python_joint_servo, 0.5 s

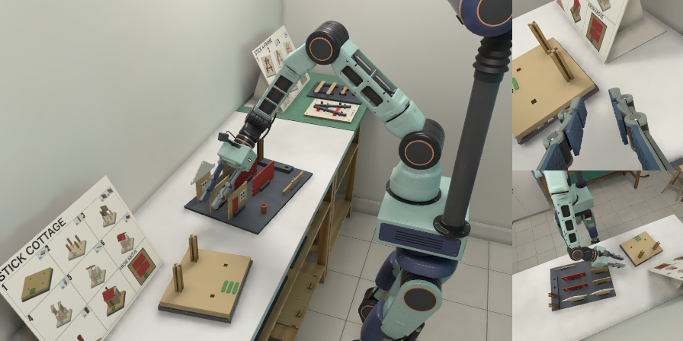R joints 1 44 -8 104 79 57 38, 580 148 135, 24 75 -62, 96 -29 1, 33. Torso joints 428. Base. Camera -7 1289 1023, 31 -79 -53, -93 -36 0
arm.servo_j([0.023, 0.770, -0.132, 1.824, 1.378, 0.995, 0.668])
arm.gripper.move(0.033)
torso.move(0.428)
base.move(0.000, 0.000, 0.000)

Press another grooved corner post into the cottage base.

arm.servo_j([0.144, 0.647, -0.211, 2.076, 1.629, 0.944, 0.551])
arm.gripper.move(0.035)
